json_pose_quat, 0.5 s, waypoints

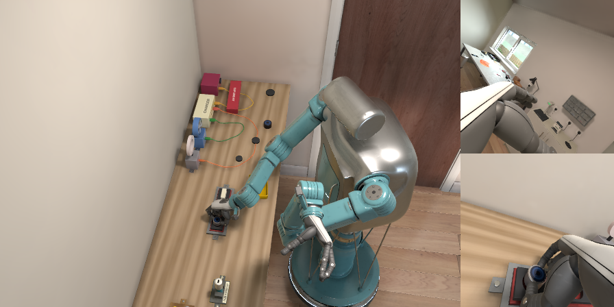R 582 -16 36, 24 20 -95, 72 -70 3, 16, tips 17 24 107, 17 67 108, 6 44 63. L 394 482 561, 74 66 -15, 66 -75 -4, 96, tips 15 12 123, 21 -106 124, 4 -106 125. Base. Camera 634 1013 1691, -8 -64 -77, -98 17 -4
{"right": {"position": [0.582, -0.016, 0.036], "rotation": [0.047, -0.908, -0.387, -0.150], "gripper": 0.016, "thumb": [0.017, 0.024, 0.107], "index": [0.017, 0.067, 0.108], "middle": [0.006, 0.044, 0.063]}, "left": {"position": [0.394, 0.482, 0.561], "rotation": [0.244, -0.715, -0.258, -0.603], "gripper": 0.096, "thumb": [0.015, 0.012, 0.123], "index": [0.021, -0.106, 0.124], "middle": [0.004, -0.106, 0.125]}, "base": [0.000, 0.000, 0.000]}

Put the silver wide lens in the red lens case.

{"right": {"position": [0.582, -0.015, 0.025], "rotation": [0.047, -0.909, -0.387, -0.146], "gripper": 0.001, "thumb": [0.017, 0.032, 0.104], "index": [0.019, 0.059, 0.105], "middle": [0.006, 0.044, 0.064]}}
